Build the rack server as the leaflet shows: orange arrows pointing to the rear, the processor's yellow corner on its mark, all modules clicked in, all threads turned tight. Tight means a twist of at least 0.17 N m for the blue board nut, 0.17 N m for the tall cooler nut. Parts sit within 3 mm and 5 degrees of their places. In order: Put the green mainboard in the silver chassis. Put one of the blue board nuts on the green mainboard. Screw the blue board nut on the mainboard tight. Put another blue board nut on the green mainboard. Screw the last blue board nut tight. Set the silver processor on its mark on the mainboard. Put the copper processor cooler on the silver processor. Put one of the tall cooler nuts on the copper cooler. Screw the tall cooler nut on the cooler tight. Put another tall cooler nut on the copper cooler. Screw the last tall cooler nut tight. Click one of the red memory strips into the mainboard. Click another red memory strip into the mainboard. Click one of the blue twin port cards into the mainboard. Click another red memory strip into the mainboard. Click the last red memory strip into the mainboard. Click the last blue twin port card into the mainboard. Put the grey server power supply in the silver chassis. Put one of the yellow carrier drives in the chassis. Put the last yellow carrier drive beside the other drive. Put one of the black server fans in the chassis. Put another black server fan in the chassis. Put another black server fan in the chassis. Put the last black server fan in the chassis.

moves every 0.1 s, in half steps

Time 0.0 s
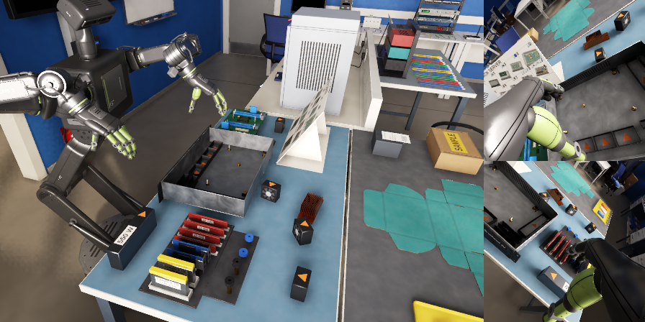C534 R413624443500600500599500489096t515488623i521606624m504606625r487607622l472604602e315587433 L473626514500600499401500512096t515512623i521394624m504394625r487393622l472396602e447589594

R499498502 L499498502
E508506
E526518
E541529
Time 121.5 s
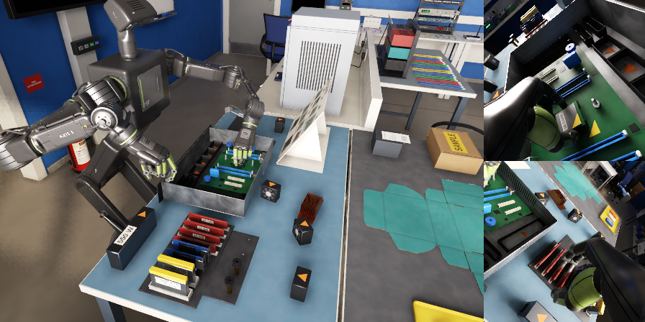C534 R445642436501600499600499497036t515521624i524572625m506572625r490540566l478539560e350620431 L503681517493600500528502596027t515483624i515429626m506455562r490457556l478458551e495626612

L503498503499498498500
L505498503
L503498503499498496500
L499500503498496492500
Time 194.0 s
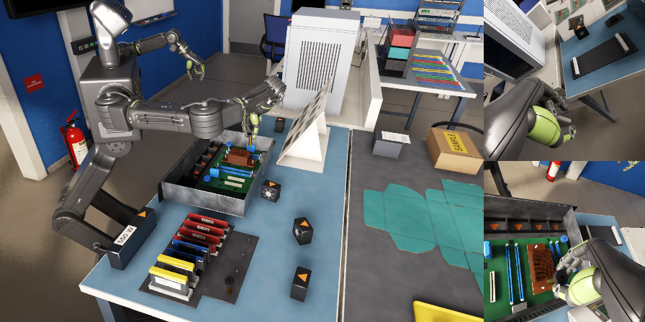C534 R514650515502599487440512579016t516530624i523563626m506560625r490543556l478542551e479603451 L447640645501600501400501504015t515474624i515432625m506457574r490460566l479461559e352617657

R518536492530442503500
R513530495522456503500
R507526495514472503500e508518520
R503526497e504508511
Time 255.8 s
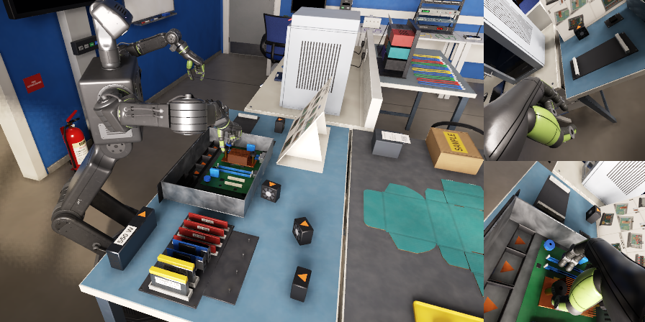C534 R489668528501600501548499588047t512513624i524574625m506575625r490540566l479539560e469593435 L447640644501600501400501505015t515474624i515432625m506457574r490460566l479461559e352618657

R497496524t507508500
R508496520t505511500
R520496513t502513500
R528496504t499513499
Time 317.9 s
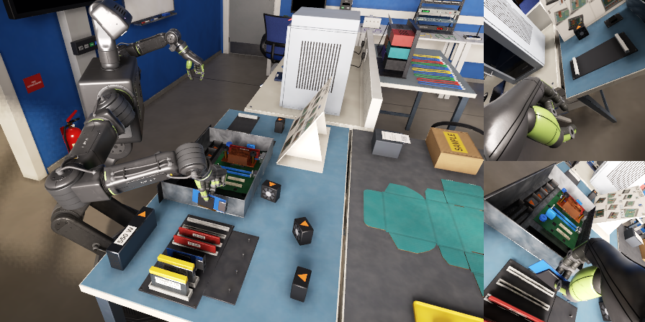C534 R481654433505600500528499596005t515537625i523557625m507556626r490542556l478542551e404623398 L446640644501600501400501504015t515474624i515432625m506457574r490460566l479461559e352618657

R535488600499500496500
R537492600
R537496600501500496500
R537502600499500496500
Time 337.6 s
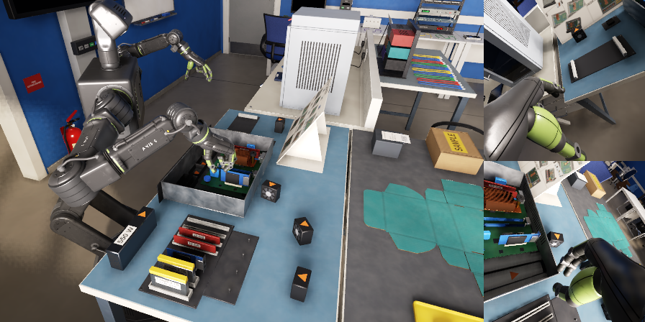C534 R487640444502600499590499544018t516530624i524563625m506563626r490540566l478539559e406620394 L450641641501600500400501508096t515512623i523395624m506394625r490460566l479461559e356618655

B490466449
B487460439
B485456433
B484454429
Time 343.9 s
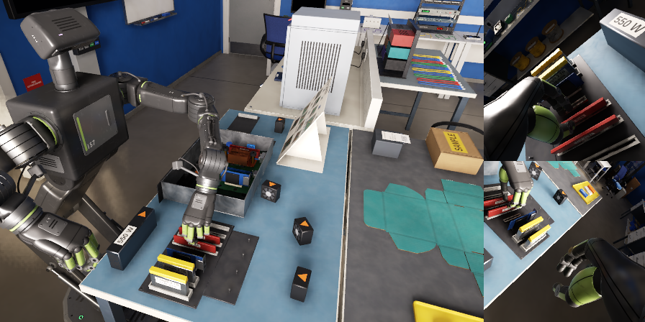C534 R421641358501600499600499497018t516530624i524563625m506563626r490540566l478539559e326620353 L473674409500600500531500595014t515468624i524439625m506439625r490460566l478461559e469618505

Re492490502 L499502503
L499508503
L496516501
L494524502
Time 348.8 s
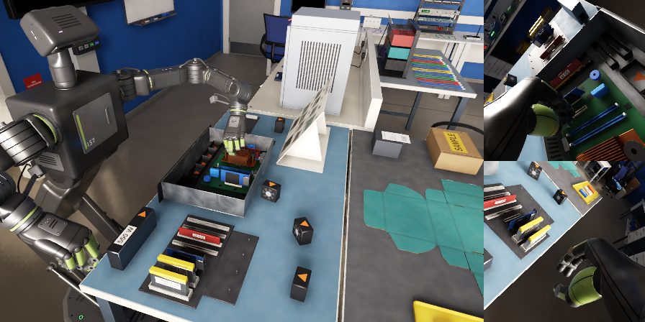C534 R421641358501600499600499497018t516530624i524563625m506563626r490540566l478539559e326618354 L498659500513599502529494596000t515458624i524449625m507449625r490459562l478460556e455610579

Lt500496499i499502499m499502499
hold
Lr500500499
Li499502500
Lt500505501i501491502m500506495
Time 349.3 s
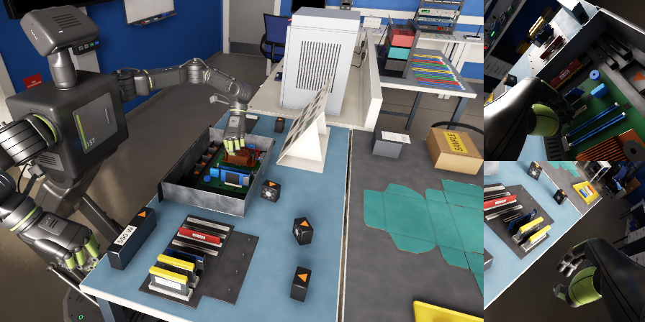C534 R421641358501600499600499497018t516530624i524563625m506563626r490540566l478539559e326618354 L498659500513599502529494596000t515458624i524449626m506449625r490459561l478460556e455611579

Lt499523503i499473504m499512480r500500501
Lt499536502i495456500m499512463r500500502l501500501
Lt498540499i494455497m500504459l500500502
Lt501532497i493472495m501497472r500500502
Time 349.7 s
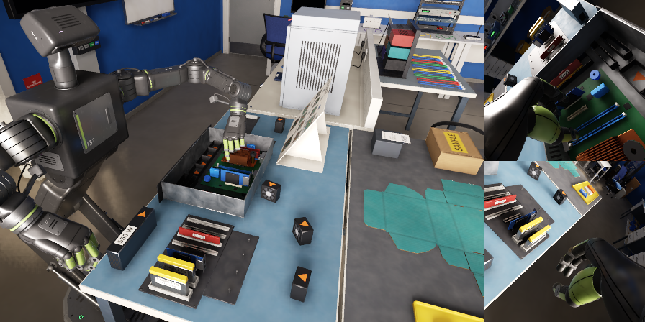C534 R421641358501600499600499497018t516530624i524563625m506563626r490540566l478539559e326618354 L498659500513599502529494596039t514489627i520409628m505462590r490459563l479460557e455611579

Lt501520497i495486496r500500502l500500502
Lt501512498r500500502
Lt500506498m501498497
Lr500501501l500501501
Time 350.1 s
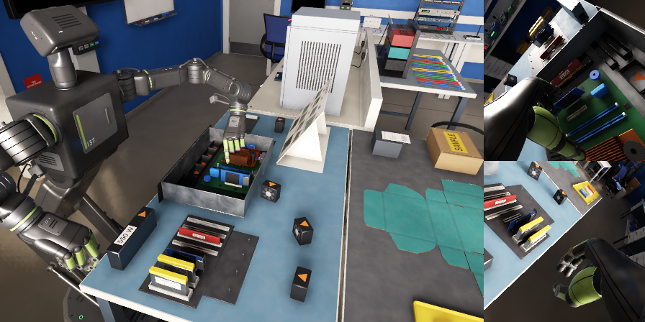C534 R421641358501600499600499497018t516530624i524563625m506563626r490540566l478539559e326618354 L498659500513599502529494596069t515510624i516395624m506458577r490459565l479460559e455611579

L497498499500498500500t500489501i500507502
L497500490500488500500t500484501i500511501m500499499
L493504479499474503500t500484501i500511501
L489506466497456505500t500489500i500512500
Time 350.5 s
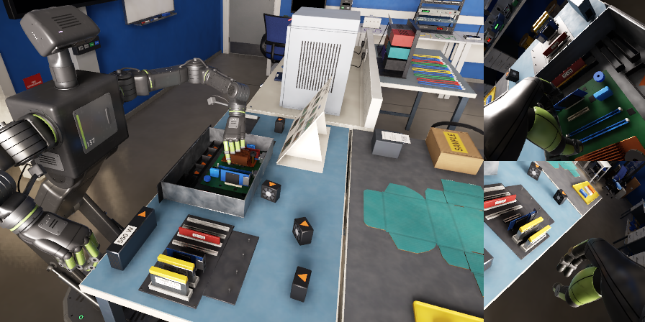C534 R421641358501600499600499497018t516530624i524563625m506563626r490540566l478539559e326618354 L497660497512599503519495598051t515497624i516405625m506456574r490460566l478461560e455611579

L487508454498442507500i500510500
L488510447498434507500t500493500i500505500
L485512446496432508500t500499500i500502500
L485514446494430506500t500494500i500504500
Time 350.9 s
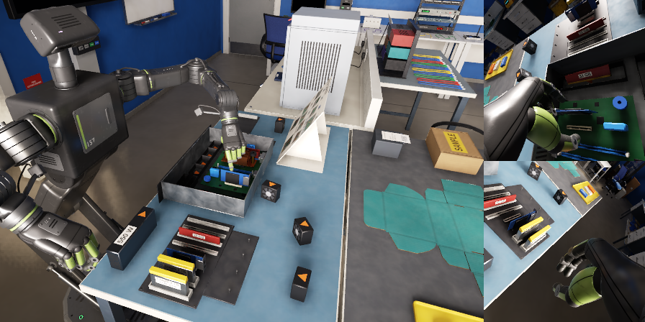C534 R421641358501600499600499497018t516530624i524563625m506563626r490540566l478539559e326618354 L494663486504600505473496596039t515489624i516414625m506456574r490460566l478461560e457610576

Re500502500 L485514446493430504500t500501500i500502500e523512466
L484520444493426504500t500495500i500506500m500500499l501500499e527542454
L483528440493420504500t499503500i499500500m499500500l501500500e535544439
L486532442490422503500t500503500m499500500
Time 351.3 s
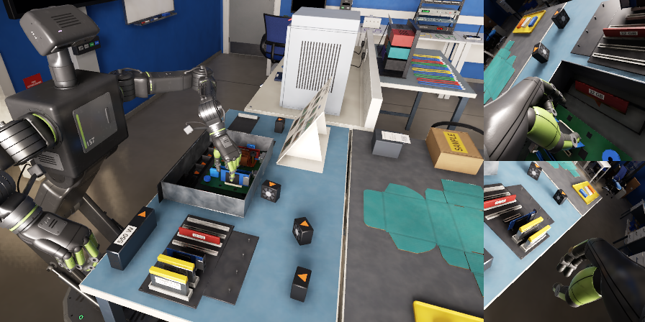C534 R421641358501600499600499497018t516530624i524563625m506563626r490540566l478539559e326618354 L491667473498600501427498568035t515487624i515418626m506456574r490460566l479461559e464616566

L486534448492430500500m500500501
L487526460494446500500
L492518475496464499500i500499500
L496510489497480499500
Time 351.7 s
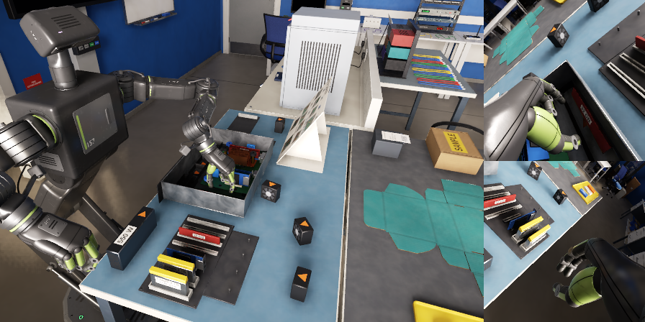C534 R421641358501600499600499497018t516530624i524563625m506563626r490540566l478539559e326619354 L489674463499600495406500534040t515491624i515416625m506456575r490460566l479461559e469622552

hold
L499500503498498501500
hold
L499498503500500500500
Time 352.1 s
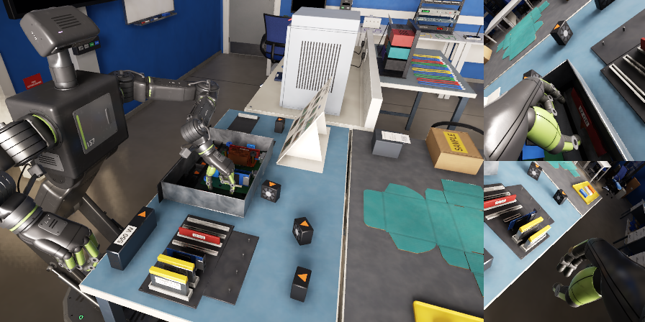C534 R421641358501600499600499497018t516530624i524563625m506563626r490540566l478539559e326619354 L488674463499600494405501530040t515491624i515416625m506456575r490460566l479461559e469623551

L499500503
L499502503
L499510503
L499516503
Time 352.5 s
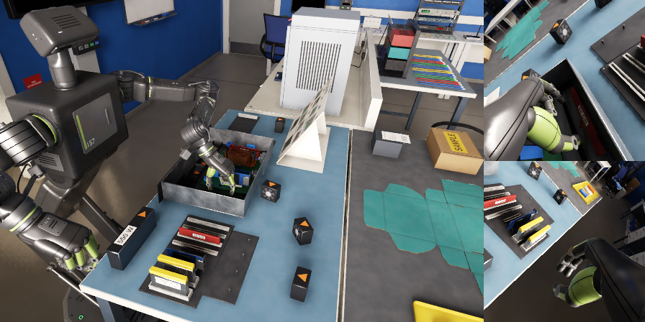C534 R421641358501600499600499497018t516530624i524563625m506563626r490540566l478539559e326619354 L488676463499600494405501530040t515491624i515416625m506456575r490460566l479461559e469624551

L499522503
L497524505
L497522505
L499516503
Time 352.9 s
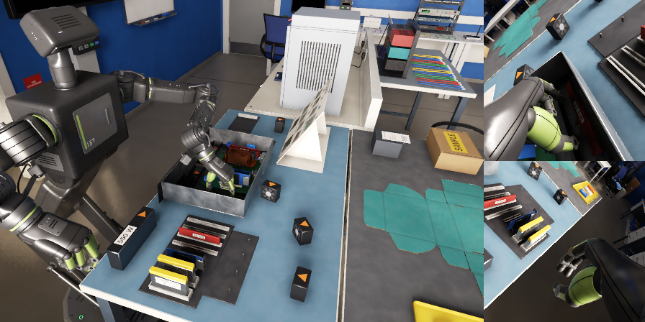C534 R421641358501600499600499497018t516530624i524563625m506563626r490540566l478539559e326619354 L488681463499600494405501530040t515491624i515416625m506456575r490460566l479461559e468626551

L501514502
L501510502
L499506503
hold
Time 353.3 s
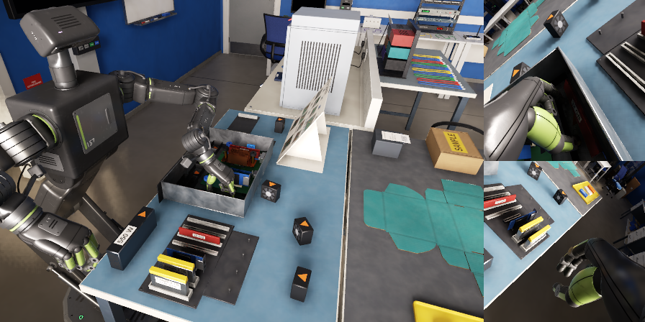C534 R421641358501600499600499497018t516530624i524563625m506563626r490540566l478539559e326619354 L488684463499600494405501530040t515491624i515416625m506456575r490460566l479461559e468628551

L499500503
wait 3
L498498501
hold
L497498499
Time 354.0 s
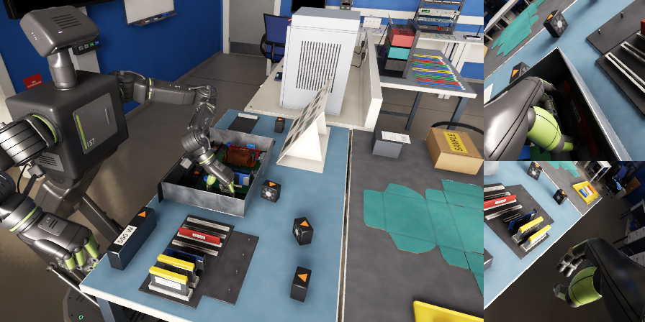C534 R421641358501600499600499497018t516530624i524563625m506563626r490540566l478539559e326619354 L488684463499600494405501530040t515491624i515416625m506456575r490460566l479461560e468628551

L497498499
L497498497
L497498497
L496498495
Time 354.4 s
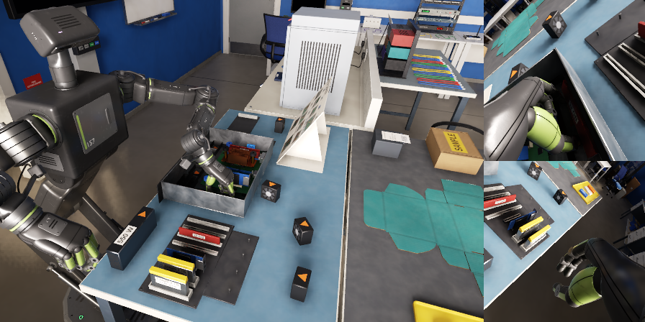C534 R421641358501600499600499497018t516530624i524563625m506563626r490540566l478539559e326619354 L488684462499600494405501530040t515491624i515416625m506456575r490460566l479461560e468628550

L496498495
L497498497
L497498497e503492491
L497498497e503492491
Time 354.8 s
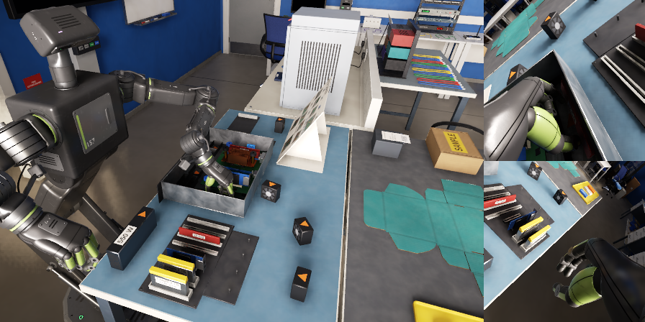C534 R421641358501600499600499497018t516530624i524563625m506563626r490540566l478539559e326619354 L487684460499600494405501530040t515491624i515416625m506456575r490460566l479461559e469628548

L497498497
L497498499t500499500
L499498498
hold
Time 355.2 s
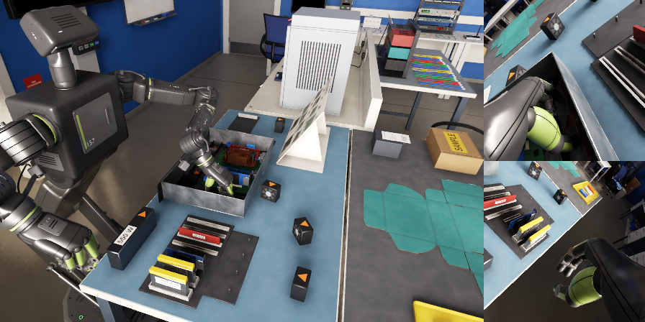C534 R421641358501600499600499497018t516530624i524563625m506563626r490540566l478539559e326618354 L487684459499600494405501530040t514491624i515416625m506456575r490460566l479461559e469628547

hold
L499498503
Lt501500500
Li501500500
hold
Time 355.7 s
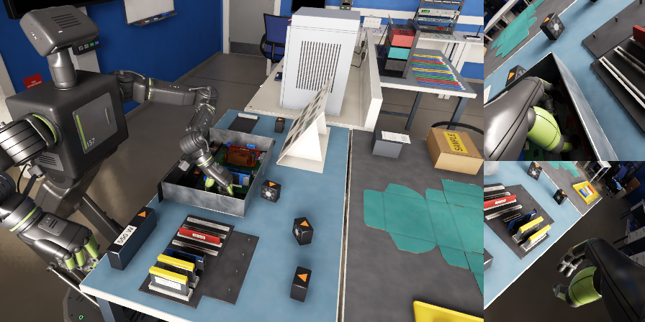C534 R421641358501600499600499497018t516530624i524563625m506563626r490540566l478539559e326618354 L487684459499600494405501530040t515491624i515416625m506456575r490460566l479461559e469628547

hold
L498498501
Li499500500
L498498501
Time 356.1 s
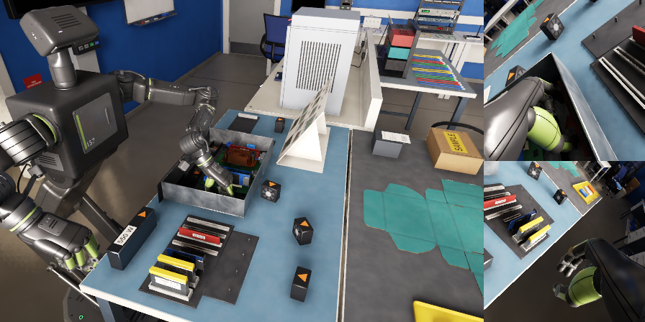C534 R421641358501600499600499497018t516530624i524563625m506563626r490540566l478539559e326618354 L487684459499600494405501530040t515491624i515416625m506456575r490460566l479461559e469628547

hold
hold
hold
hold
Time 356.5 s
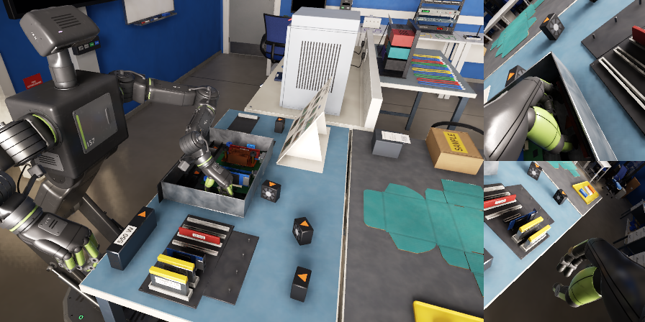C534 R421641358501600499600499497018t516530624i524563625m506563626r490540566l478539559e326618354 L487684459499600494405501530040t515491624i514416625m506456575r490460566l479461559e469628547

hold
hold
hold
L499498504
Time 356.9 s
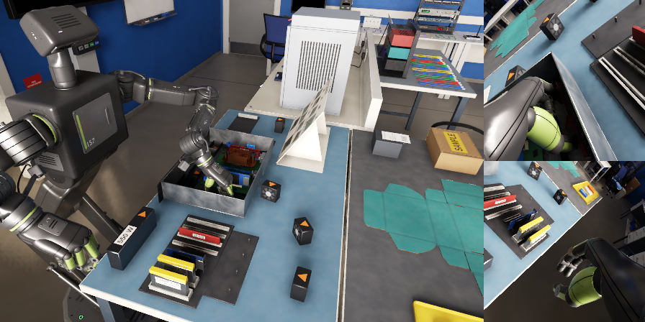C534 R421641358501600499600499497018t516530624i524563625m506563626r490540566l478539559e326618354 L487684459499600494405501530040t515491624i514416625m506456575r490460566l479461559e469628547

hold
L499498504
hold
hold
hold
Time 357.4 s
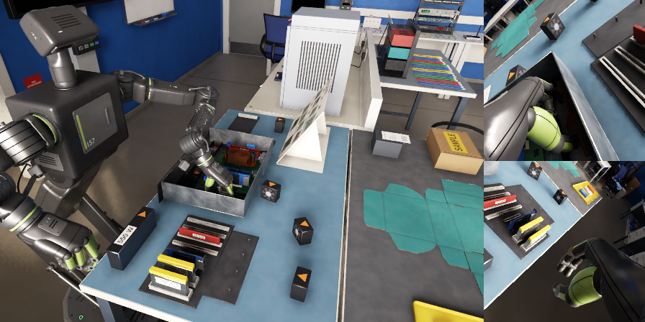C534 R421641358501600499600499497018t516530624i524563625m506563626r490540566l478539559e326618354 L487684460499600494405501530040t515491624i514416625m506456575r490460566l479461559e469628547

R506500513500496500500t500503499m500497499 L499496504
R515504527501490502500t501513496i499495499m500493497r500500498l501500499 L500494508
R530508549500482506500t500505499i500498500m500497499r499500500l501500500 L503488510
R544512568498476507500t501514496i499493498m500493497r500500498l501500499 L503480510
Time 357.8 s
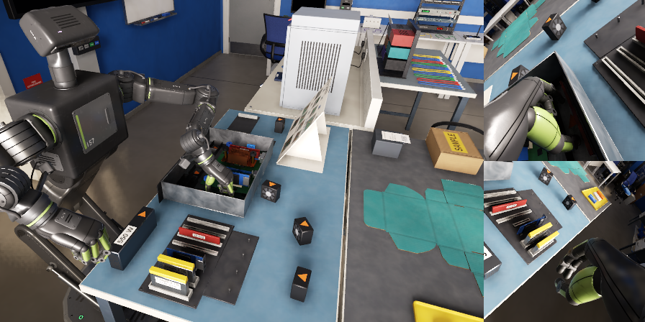C534 R426643366498600499600502507006t516538622i523560625m506558624r490540565l479539559e330615351 L488682461499600494405501530040t515491624i514416625m506456575r490460566l479461560e469627548

R553516582499470509500t499494503i501501501m500503502r500500501l500500501 L500468508
R557516589499466509500t500503500i500498500m500498500r500500499l500499500 L499458509
R560516592499466509500t499491503i501503501m500505502r500500501l500500501 L499452517
R559518595498466507500r500500501 L496452528500502500500
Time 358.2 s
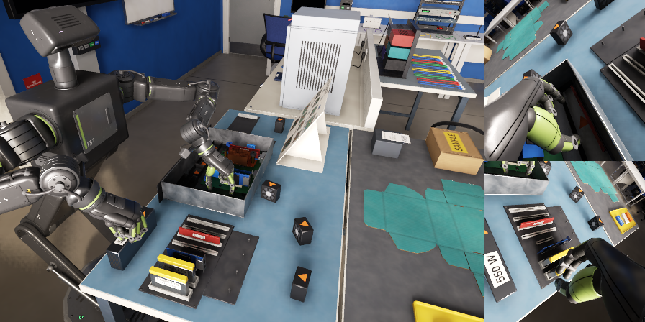C534 R439647384492600496595509531007t516537624i524560625m506559625r490540565l479539559e349606346 L488673463499600494405501530040t515491624i514416625m506456575r490460566l479461560e469623551

R559518595498466507500l500500501e613452498 L495454550502506499500
R559516595496466508500e620456508 L493456571502506499500
R559514595496466508500e623468518 L492458587502508499500
R557516595496466508500e625476530 L490460593500508500500
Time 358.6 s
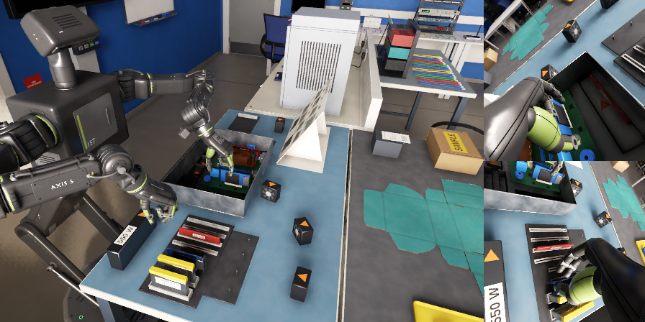C534 R451651404486599491582516554013t515533624i524561625m506561625r490540566l478539560e376597348 L487664479500600495406501535040t515491624i514416625m506456575r490460566l479461560e464618565

R557518593495466506500e623478543 L490462595500508500500
R559518593494466506500 L491464597502508499500
R557518593494466506500 L491464597502508499500
R557516593494466506500 L489466598502510499500
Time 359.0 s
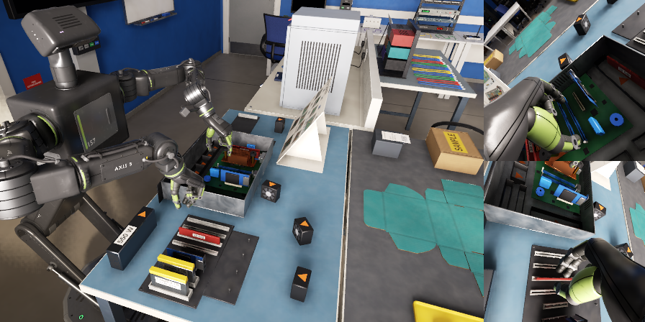C534 R464656424484597482564524573013t515533624i524561625m506561625r490540566l478539560e402594359 L485657501500600496409502541040t515491624i514416625m506456575r490460566l479461560e449613586

R557518593493466504500e602506579 L488466596502510499500
R556518591493466504500e595508588 L490466595503508501500
R555518589493466504500e586516594 L490464595503508501500
R555520588492466502500e578522601 L490466595502508499500
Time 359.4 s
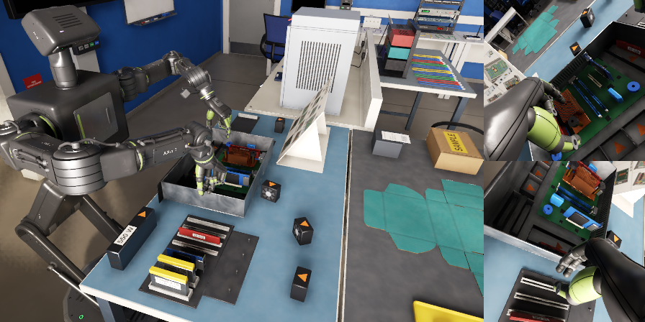C534 R477660444486595473542531585013t515533624i524561625m506561625r490540566l478539560e424596378 L483650522500600498412501547040t515491624i514416625m506456575r490460566l479461560e428610601

R546522580494470502500e562520596 L490466593502508499500
R538522568494474502500 L489466592502508499500
R526522544496482499500 L491466585502508499500
R514526523497490499500 L490470574502508499500
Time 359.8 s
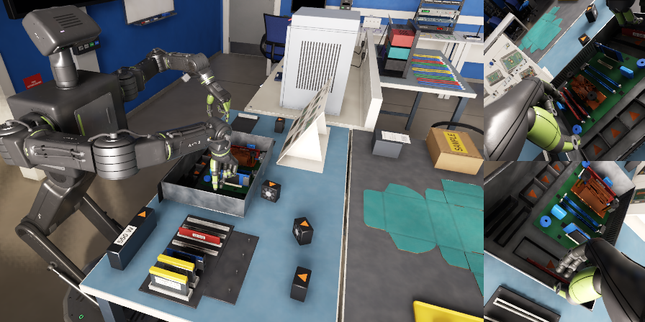C534 R485665457490594467527535590013t515533624i524561625m506561625r490540566l478539560e434601396 L482643542501600499414501552040t515491624i514416625m506456575r490460566l479461560e409609607

R506534506 L492478553502506499500e461506508
R500540500 L496486533502504499500e478508505
R499534498 L498492515
R497524499
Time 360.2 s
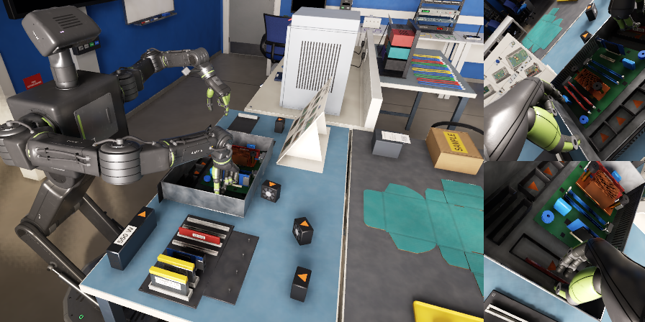C534 R486673458490594466526535590013t515533624i524561625m506561625r490540566l478539560e436605399 L481641549501600500416501554040t515491624i514416625m506456575r490460566l479461560e403610608

R497512499
hold
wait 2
L497498499
hold
